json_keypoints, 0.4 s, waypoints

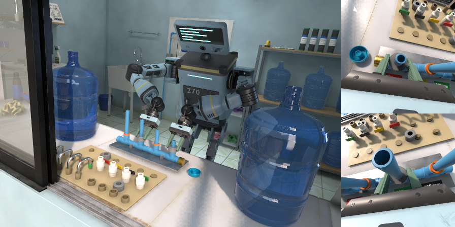R 610 -105 96, 67 -2 -74, -2 -100 0, 44. L 608 96 95, 66 0 -75, 0 -100 0, 45. Base. Camera 1599 603 608, -84 -46 -29, -50 86 10
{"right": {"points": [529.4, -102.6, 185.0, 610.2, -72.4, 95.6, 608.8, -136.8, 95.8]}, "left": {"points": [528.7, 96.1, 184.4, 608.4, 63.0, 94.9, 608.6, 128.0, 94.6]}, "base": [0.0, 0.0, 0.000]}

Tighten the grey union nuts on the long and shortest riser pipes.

{"right": {"points": [541.0, -60.8, 185.3, 629.6, -71.5, 96.6, 589.7, -135.4, 96.5]}, "left": {"points": [540.1, 139.8, 185.8, 589.3, 65.5, 97.1, 627.7, 129.8, 96.1]}, "base": [0.2, 0.0, 0.000]}
